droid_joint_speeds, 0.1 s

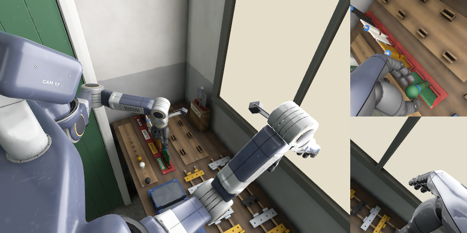R joints -10 68 15 87 -15 -115 -11, 582 -198 1259, 0 0 -100, 100 0 0, 96, tips 15 -12 123, 21 106 124, 4 106 125, -13 107 122, -28 104 102. L joints 56 71 -96 101 58 -94 118, 441 244 991, -12 -39 -91, -28 -87 41, 31, tips 15 -24 125, 23 -70 126, 6 -70 125, -10 -40 66, -21 -40 59. Torso joints 709. Base. Camera 111 -338 1749, 42 63 -66, 83 -55 0

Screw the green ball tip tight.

[0.00, 0.04, -0.01, -0.02, -0.01, -0.02, 0.00, 0.00, 0.000, 0.000, 0.000, 0.000, 0.000, 0.000, 0.000, 0.000, 0.000, 0.000, 0.000, 0.000, 0.000, 0.000, 0.000, -0.08, -0.19, 0.22, -0.05, 0.08, -0.41, 1.38, 0.78, 0.000, 0.000, 0.000, 0.000, 0.000, 0.000, 0.000, 0.010, 0.000, 0.000, 0.000, 0.000, 0.000, 0.000, 0.000, -0.013, 0.000, 0.000, 0.00]
